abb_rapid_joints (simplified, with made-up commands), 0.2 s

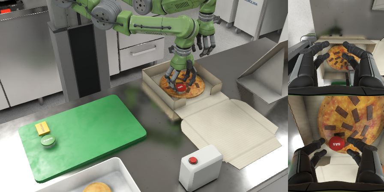R joints -43 56 -2 41 141 116 93, 526 215 54, 0 0 -100, -2 100 0, 55, tips 18 -35 146, 18 36 147, -18 38 146, -18 -35 146. L joints 27 -20 82 53 64 -153 -143, 440 381 120, 0 0 -100, 100 0 0, 34, tips 18 25 147, 18 -25 147, -18 -26 147, -18 25 147. Torso joints 776. Base. Camera 1296 -391 780, -67 38 -63, 49 87 0
T_ROB_R: MoveAbsJ [-42.9,56.1,-2.3,41.0,141.0,116.1,92.9], v10, fine, tool0;
T_ROB_R: g_MoveTo 55.4;
T_ROB_R: Set_thumb [18.1,-35.3,146.1];
T_ROB_R: Set_index [18.4,36.1,146.6];
T_ROB_R: Set_middle [-18.4,38.5,146.3];
T_ROB_R: Set_ring [-18.4,-35.3,146.2];
T_ROB_L: MoveAbsJ [27.1,-20.1,82.4,52.6,64.5,-153.0,-142.8], v10, fine, tool0;
T_ROB_L: g_MoveTo 33.5;
T_ROB_L: Set_thumb [18.5,24.6,146.9];
T_ROB_L: Set_index [18.4,-25.0,146.9];
T_ROB_L: Set_middle [-18.4,-25.5,146.7];
T_ROB_L: Set_ring [-18.4,25.2,146.5];
Set_torso [775.6];
Set_base [0.0,0.0,0.0];

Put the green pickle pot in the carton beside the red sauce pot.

T_ROB_R: MoveAbsJ [-40.6,46.7,7.0,51.3,131.0,132.6,80.6], v300, fine, tool0;
T_ROB_R: g_MoveTo 56.6;
T_ROB_R: Set_thumb [18.1,-36.2,147.0];
T_ROB_R: Set_index [18.4,36.5,146.5];
T_ROB_R: Set_middle [-18.4,36.1,146.3];
T_ROB_L: MoveAbsJ [26.9,-20.2,82.5,52.6,64.5,-153.0,-142.6], v10, fine, tool0;
T_ROB_L: g_MoveTo 33.9;
T_ROB_L: Set_index [18.4,-25.3,147.0];
T_ROB_L: Set_middle [-18.4,-25.4,146.8];
T_ROB_L: Set_ring [-18.4,25.1,146.6];
